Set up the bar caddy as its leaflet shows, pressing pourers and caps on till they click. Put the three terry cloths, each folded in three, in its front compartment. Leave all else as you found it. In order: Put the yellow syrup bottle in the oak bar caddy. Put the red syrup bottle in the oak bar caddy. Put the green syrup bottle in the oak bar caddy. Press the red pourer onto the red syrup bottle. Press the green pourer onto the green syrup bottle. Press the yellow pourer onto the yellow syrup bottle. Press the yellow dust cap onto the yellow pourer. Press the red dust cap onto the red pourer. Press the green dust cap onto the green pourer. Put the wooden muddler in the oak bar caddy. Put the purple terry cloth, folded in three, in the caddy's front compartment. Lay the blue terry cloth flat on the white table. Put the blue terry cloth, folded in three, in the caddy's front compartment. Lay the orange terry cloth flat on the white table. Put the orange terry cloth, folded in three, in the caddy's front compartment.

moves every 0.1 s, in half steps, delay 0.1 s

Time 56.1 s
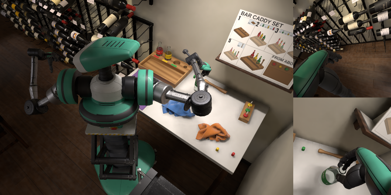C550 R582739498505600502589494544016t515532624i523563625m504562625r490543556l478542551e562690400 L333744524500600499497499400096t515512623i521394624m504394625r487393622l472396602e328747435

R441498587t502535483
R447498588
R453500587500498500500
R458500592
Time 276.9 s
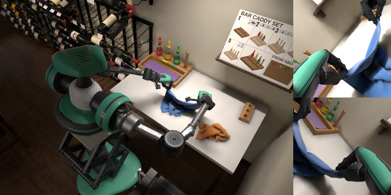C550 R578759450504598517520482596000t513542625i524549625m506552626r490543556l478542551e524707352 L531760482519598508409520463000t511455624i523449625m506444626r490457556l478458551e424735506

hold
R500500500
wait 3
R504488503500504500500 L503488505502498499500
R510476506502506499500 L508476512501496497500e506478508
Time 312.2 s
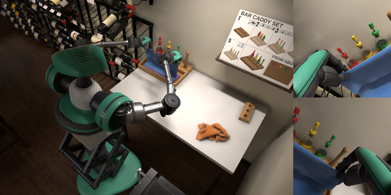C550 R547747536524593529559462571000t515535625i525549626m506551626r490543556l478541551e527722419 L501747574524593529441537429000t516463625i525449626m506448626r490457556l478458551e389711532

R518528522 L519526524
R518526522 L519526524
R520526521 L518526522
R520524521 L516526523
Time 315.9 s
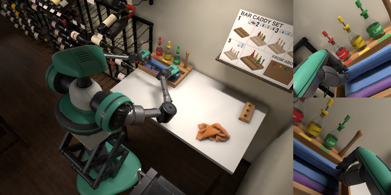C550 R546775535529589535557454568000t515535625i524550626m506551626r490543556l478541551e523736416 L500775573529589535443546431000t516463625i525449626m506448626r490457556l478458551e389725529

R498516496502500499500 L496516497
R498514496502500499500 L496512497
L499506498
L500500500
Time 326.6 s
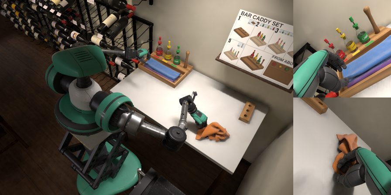C550 R582789429508600495585491448009t515533624i524557625m506557625r490540566l478539560e529722367 L495759553521595524437532429022t515472624i523435626m506434625r490460566l479461560e383717532

Rt500504500i500494500m500495500
Rt500505500i500493499m500495500
Rt500505500i499493499m500495500
Rt500506500i499494499m500494500
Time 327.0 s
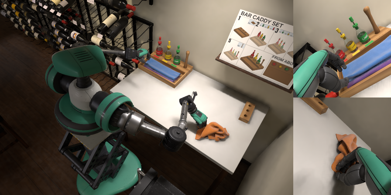C550 R582789429508600495585491448001t515536625i525552626m507553626r490540566l478539560e529722367 L495759553521595524437532429022t515472624i523435626m506434625r490460566l479461560e383717532

Rt500508499m500499499
Rt501511497i498495498m499495498
Rt502527489i496489495m498487493r500500498l501500498
Rt505539480i494484492m497480489r500500497
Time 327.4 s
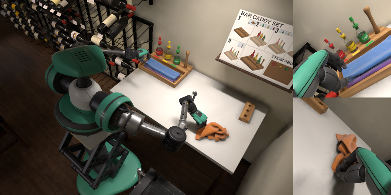C550 R582789429508600495585491448000t515538625i523546624m507552626r490540566l478539560e529722367 L495759553521595524437532429022t515472624i523435626m506434625r490460566l479461560e383717532

R497504499t506542476i495485492m498478487r500500497l501500497
R497504499r500500497
R499506498r500500497l501500497
Rr500500497
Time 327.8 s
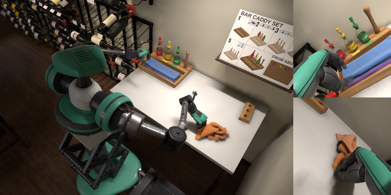C550 R582789429508600496585491448000t514540625i522543623m506551626r490540562l479539556e529722367 L495759553521595524437532429022t515472624i523435626m506434625r490460566l479461560e383717532

Rr500500497l500500498
Rr500501497l500500498
Rl500500498
Rr500501498l500501498
hold
Rr499501499
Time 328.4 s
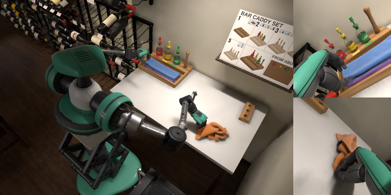C550 R582789429508600496585491448000t514540625i522543623m506551626r491541557l479540552e529722367 L495759553521595524437532429022t515472624i523435626m506434625r490460566l479461560e383717532

Rl500501499
Rm498478487r499501499
R496500500r500501499l500501499
R491488505r500502499
R486478507
R483474511
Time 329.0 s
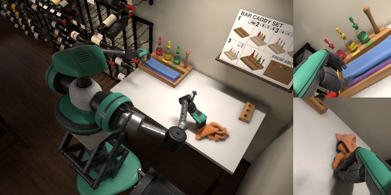C550 R580787430507600495585491448000t514540625i522543623m506551626r490543556l478541551e529722367 L495759553521595524437532429022t515472624i523435626m506434625r490460566l479461560e383717532

R478476514499496498500
R473482517498488496500
R469488518498484496500
R466490522498482496500
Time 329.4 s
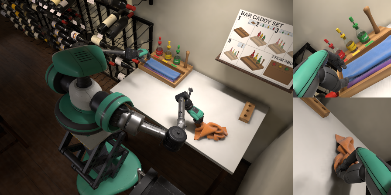C550 R575783433509599495587489453000t514540625i522543623m506551626r490543556l478542551e529721366 L495759553521595524437532429022t515472624i523435626m506434625r490460566l479461560e383717532

R465492523497482495500
R462494522497482495500
R460496523498484496500
R461496525498484496500
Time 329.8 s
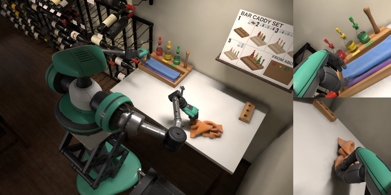C550 R568781438513599495592486465000t514540625i522543623m506551626r490543556l478542551e528721366 L495759553521595524437532429022t515472624i523435626m506434625r490460566l479461560e383717532

R463498524498486496500
R464500521498488496500
R474500516499492498500
R488498506500496500500
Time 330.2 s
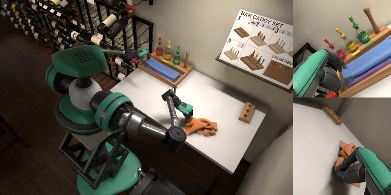C550 R560781442517599495595483474000t514540625i522543623m506551626r490543556l478541551e529723367 L495759553521595524437532429022t515472624i523435626m506434625r490460566l479461560e383717532

hold
hold
hold
R494502510499496498500
R488502520498494496500
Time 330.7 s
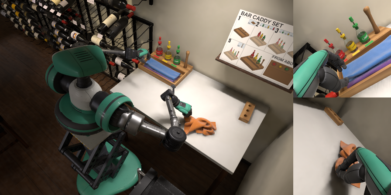C550 R559781443516599496595483475000t514540625i522543623m506551626r490543556l478541551e528723368 L495759553521595524437532429022t515472624i523435626m506434625r490460566l479461560e383717532

R481502528498492496500
R480502531500492496500
R477504534500490496500
R475506535500490496500
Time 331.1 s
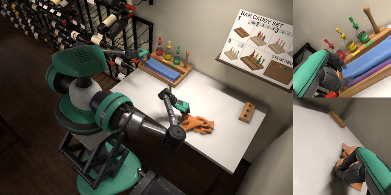C550 R556781448519598496596480480000t514540625i522543623m506551626r490543556l478542551e529726371 L495759553521595524437532429022t515472624i523435626m506434625r490460566l479461560e383717532

R475506538500488496500e504512529
R473506539500488496500
R474504541499488494500
R474504541499486494500
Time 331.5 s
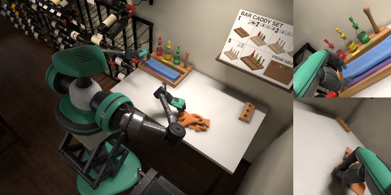C550 R551783456523597497597477488000t514540625i522543623m506551626r490543556l478541551e529729377 L495759553521595524437532429022t515472624i523435626m506434625r490460566l479461560e383717532

R474506541500486496500
R474506541500486496500
R476506540500488496500
R479506538500488496500
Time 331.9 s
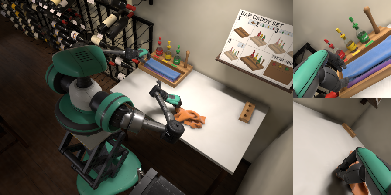C550 R546784465527596499596473497000t514540625i522543623m506551626r490543556l478542551e529733384 L495759553521595524437532429022t515472624i523435626m506434625r490460566l479461560e383717532

R480506535500488496500
R481506532501488497500
R483504529503490496500
R487504523501492497500e499500519
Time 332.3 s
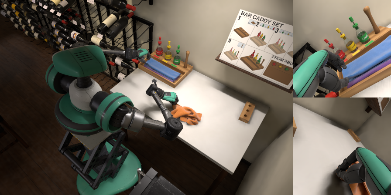C550 R541785473529596501595471506000t514540625i522543623m506551626r490543556l478541551e528736390 L495759553521595524437532429022t515472624i523435626m506434625r490460566l479461560e383717532

R491502514
hold
hold
hold
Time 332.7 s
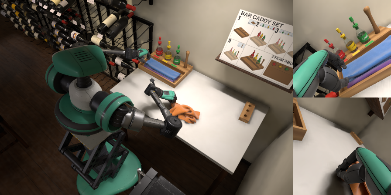C550 R540786476530595503595469509000t514540625i522543623m506551626r490543556l478541551e528736392 L495759553521595524437532429022t515472624i523435626m506434625r490460566l479461560e383717532

Rt507540477m498479487 Lt500503500i500497500m500497500
Rt505528486i499497499m499488492r500499502l500499501 Lt500504500i500495500m500496500
Rt502504497i502511502m500505498r500498505l501498506
Rt501485500i501524502m501517499r500496507l501498505
Rt501480501i500523501m502518500r500498507
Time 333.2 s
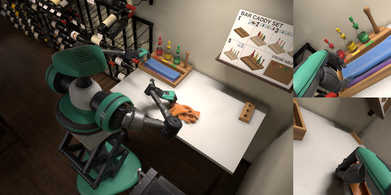C550 R540786476530595503595470509000t514541624i524547625m505554625r490542558l478540553e528736392 L495759553521595524437532429030t515475624i524431626m506431625r490460566l479461560e383717532

Rt500480501i500516500m501516500l500500502
Rt500492500m500505500r500501503
Rt500499500i500502500r500500502l500500502
Rt500502500
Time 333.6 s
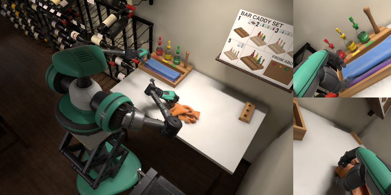C550 R540786476530595503595470509034t515522624i524569625m507572625r490540565l478539557e528736392 L495759553521595524437532429031t515476624i524430626m506430625r490460566l479461560e383717532

R500498500m500499500l500500502
hold
R498496501
R496492500
R494476501l501500500 L500500496
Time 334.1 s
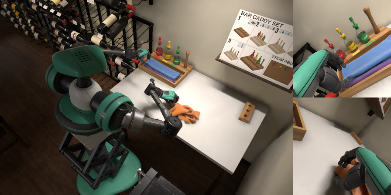C550 R539785476530595503595470509031t515524624i524570625m506570625r490540566l478539559e528736392 L495759553521595524437532429031t515476624i524430626m506430625r490460566l479461560e383717532

R494462501 L501500488
R493454499 L501498481
R495456498 L503498476498502501500
R503460496499496503500 L505498466496506502500
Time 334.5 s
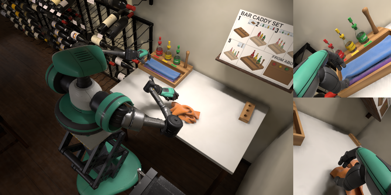C550 R538778476530595503595469509031t515524624i524570625m506570625r490540566l479539559e528734392 L495759550521595524437532429031t515476624i524430626m506430625r490460566l479461560e384717532

R509466495498494505500 L507500458497508504500
R518470491498492505500 L511500447497510504500e513494500
R526472484499492507500 L514500436497510504500
R535472480501492506500 L517498424496510505500
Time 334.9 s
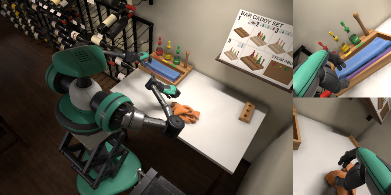C550 R540771474527596503595473513031t515524624i524570625m506570625r490540566l479539559e530731390 L497759541520596520432529432031t515476624i524430626m506430625r490460566l479461560e385717532

R543474478501492506500e507464453 L519498416496512505500
R548478475499490507500 L522498408496512505500
R550480474499490507500 L523500405496512505500
R549484472499490507500 L524500402496512505500e549498486
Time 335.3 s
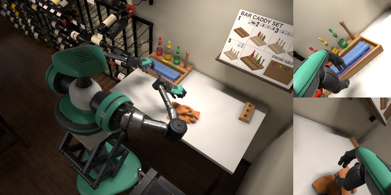C550 R550766470522597504595478520031t515524624i524570625m506570625r490540566l479539559e531724380 L501759522519597516426525437031t515476624i524430626m506430625r490460566l479461560e392718531

R547488473499492507500 L524498404496512505500
R543492475499492507500 L524498407496512505500
R541496479501492506500 L523502409497512506500
R537498481500494504500 L523504414498512505500
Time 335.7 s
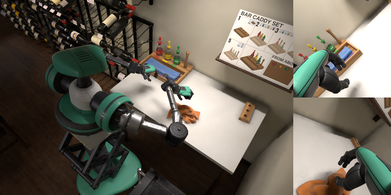C550 R559764465517599504595483526031t515524624i524570625m506570625r490540566l479539559e531719371 L506759502517598511420520443031t515476624i524430626m506430625r490460566l479461560e402718527

R533500481498496505500 L524504416497510504500e553500472
R531500482498494505500 L522508416497510504500e552500471
R534500482500494504500 L522510416497510504500e550502467
R532500483500496504500 L521512419497510504500
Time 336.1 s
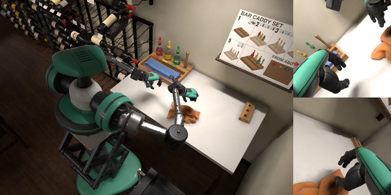C550 R566764461513599504594487530031t515524624i524570625m506570625r490540566l479539559e530716366 L511760484514599509415517450031t515476624i524430626m506430625r490460566l479461560e414718521

R529502483500496504500 L522512421497508504500
R527504483499496503500 L521516424497508504500
R527504483499496503500 L520516426497508504500
R524506485498496505500 L519516432497508504500
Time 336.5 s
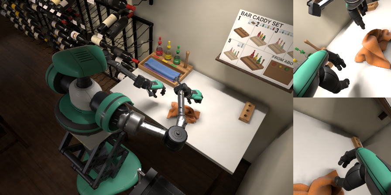C550 R572765457510599504594490533031t515524624i524570625m506570625r490540566l479539559e529715363 L516763467512599506412513455031t515476624i524430626m506430625r490460566l479461560e424720513

R522506486500496504500 L519516436497508504500e534502462
R520506490499496503500 L518514439497508504500
R520506490499496503500 L516512444499506503500
R518506491499496503500 L514512450499506503500
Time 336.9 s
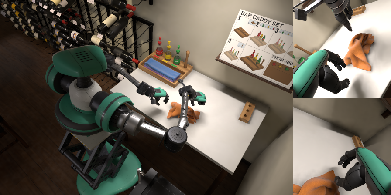C550 R577766455506600503593493536031t515524624i524570625m506570625r490540566l479539559e528714362 L520766454509600504409510460031t515476624i524430626m506430625r490460566l479461560e431721505

R515506490 L512512458498506501500
R508504494 L507506474
R502500499500500500500
hold
